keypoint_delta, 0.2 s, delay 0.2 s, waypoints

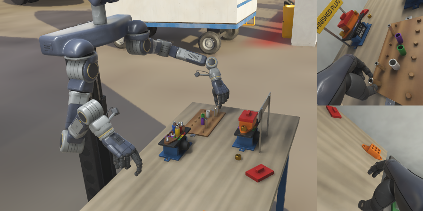R -156 661 980, 0 100 0, 88 0 -47, 69, tips 15 5 125, 24 88 126, 6 89 126, -10 40 66, -21 39 60. L 278 760 1689, 0 100 0, -29 0 96, 9, tips 15 -30 124, 15 -63 126, 6 -44 74, -10 -40 66, -22 -39 60. Base. Camera 1668, -3 40 92, 100 7 0

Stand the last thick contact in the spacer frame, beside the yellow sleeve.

R500500500496500502504500498t500500500i500500500m500500500r500500500l500500500 L500499500502500495498500506t500496500i500505499m500500500r500500499l500500500 B500500500
